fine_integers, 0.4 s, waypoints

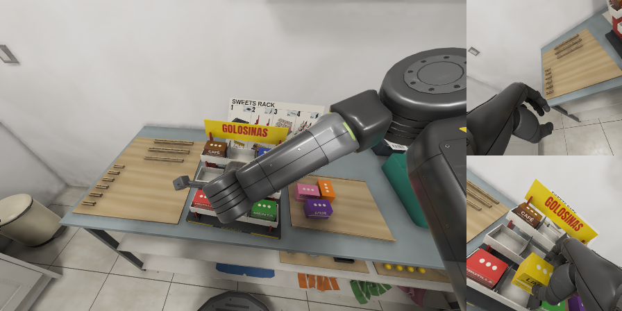R 394 37 192, 20 -1 -98, 97 -10 20, 29, tips 15 15 124, 15 73 125, 7 45 63, -10 42 56, -22 42 51. L 167 480 291, 0 0 -100, -96 -29 0, 18, tips 13 -29 124, 21 -62 125, 4 -62 125, -10 -40 66, -22 -39 60. Base. Camera 86 11 610, 73 7 -68, 9 -100 0
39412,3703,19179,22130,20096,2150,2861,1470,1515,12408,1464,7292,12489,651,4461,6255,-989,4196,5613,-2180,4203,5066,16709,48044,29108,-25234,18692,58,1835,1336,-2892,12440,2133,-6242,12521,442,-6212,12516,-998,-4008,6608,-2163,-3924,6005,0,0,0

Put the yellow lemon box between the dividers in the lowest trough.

39424,3684,17414,21800,20442,2170,1375,1612,3862,11909,1775,5024,11906,651,4463,6246,-1036,4142,5681,-2146,4205,5051,16683,48073,29106,-25131,18813,112,1829,1402,-2888,12454,2135,-6237,12523,565,-6322,12523,-982,-4016,6656,-2145,-3927,6011,-10,28,0
